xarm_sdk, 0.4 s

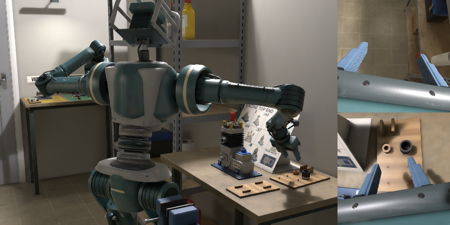R 460 -462 116, 60 -19 -78, -30 -95 0, 52. L 339 530 422, 46 49 -74, 72 -69 0, 95. Base. Camera -1178 -864 612, 83 52 -18, 53 -85 -1
right.set_servo_cartesian([460.2, -461.7, 115.6, -179.8, -38.9, -17.8])
right.set_gripper_position(400)
left.set_servo_cartesian([339.2, 529.7, 422.1, -179.8, -42.0, 46.3])
left.set_gripper_position(734)
base.move(0.0, 0.0, 0.0)

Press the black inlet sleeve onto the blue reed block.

right.set_servo_cartesian([485.1, -503.8, 73.5, -180.1, -40.0, -22.1])
left.set_servo_cartesian([339.3, 529.6, 422.1, -179.7, -42.0, 46.3])
base.move(-0.2, -0.1, 0.0)
